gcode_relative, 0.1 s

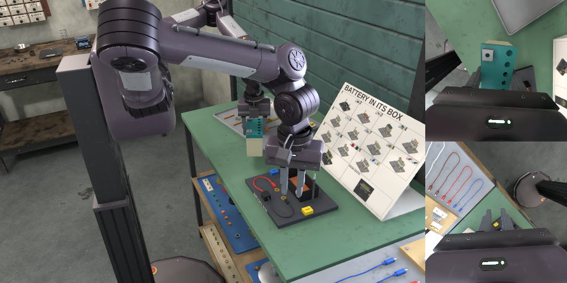R 356 -431 294, 0 0 -100, -87 50 1, 21. L 417 78 147, 0 0 -100, 96 -29 -1, 58. Base. Camera 109 -1017 814, 12 84 -52, 98 -19 -8

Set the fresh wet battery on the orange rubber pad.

T2 G91 G1 X-1.0 Y-5.1 Z0.4 A-0.2 B0.0 C2.0 S47.9
